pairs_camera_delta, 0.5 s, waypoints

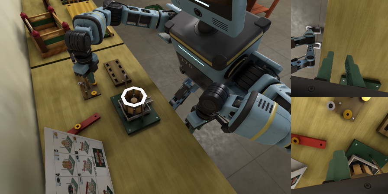R -253 -78 751, -3 62 79, 37 -73 58, 0. L 202 128 648, -3 61 79, -89 35 -30, 24. Base. Camera 1566, 3 -61 -79

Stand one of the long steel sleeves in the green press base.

R: position x=-57 y=-9 z=+24 grip=+40 | base forward=+0 left=+0 turn_left=+0.0
